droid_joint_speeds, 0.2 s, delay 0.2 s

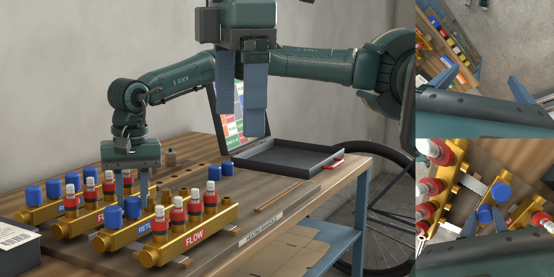R joints 97 29 -108 62 -77 79 -59, 593 -227 103, 0 1 -100, 100 0 0, 32. L joints 134 33 -119 74 -55 98 -146, 505 231 362, 0 0 -100, 0 100 0, 110. Torso joints 422. Base. Camera 660 817 480, -20 -95 -24, -98 20 0

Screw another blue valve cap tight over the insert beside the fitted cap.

[0.14, -0.04, -0.28, 0.02, 0.20, -0.13, 2.07, 0.78, 0.01, 0.00, 0.00, 0.00, 0.00, 0.01, 0.00, 0.00, -0.002, 0.000, 0.000, 0.00]
